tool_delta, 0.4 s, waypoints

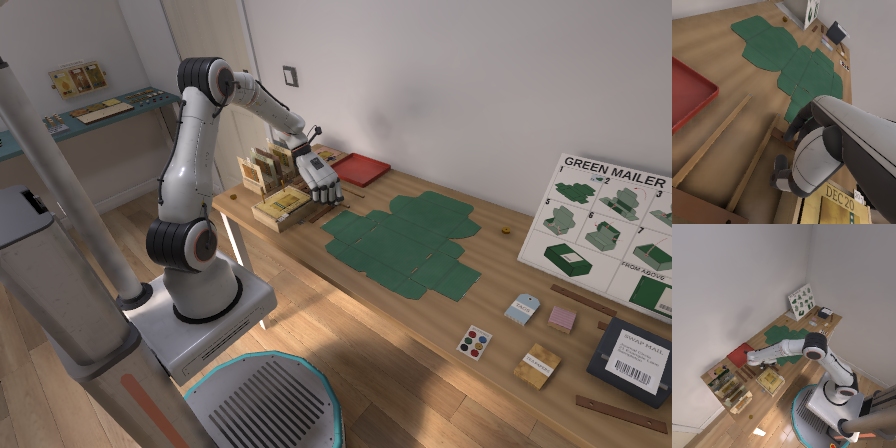R -111 732 1100, -9 99 9, 71 13 -69, 16, tips 24 41 155, 24 94 157, 9 62 106, -14 57 94, -30 56 85. Base. Camera 749, -6 60 80, 99 10 0

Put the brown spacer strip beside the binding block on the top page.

R492529493486500500499t500500500i500499499m500500500r499500500l500500501
